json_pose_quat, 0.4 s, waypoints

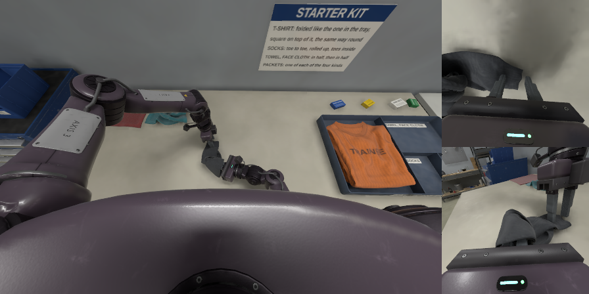R 368 40 47, 37 89 -28, 91 -40 -6, 4. L 502 47 20, -10 -20 -98, 100 0 -10, 42. Base. Head 0 63. Camera 118 0 713, 45 0 -89, 0 -100 0
{"right": {"position": [0.368, 0.040, 0.047], "rotation": [0.350, -0.680, -0.421, -0.488], "gripper": 0.004}, "left": {"position": [0.502, 0.047, 0.020], "rotation": [0.036, 0.700, 0.705, -0.105], "gripper": 0.042}, "base": [0.000, 0.000, 0.000], "head": [-0.001, 1.100]}

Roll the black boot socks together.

{"right": {"rotation": [0.350, -0.681, -0.421, -0.487], "gripper": 0.002}, "left": {"position": [0.502, 0.047, 0.018], "rotation": [0.049, 0.702, 0.704, -0.093]}, "head": [0.001, 1.099]}
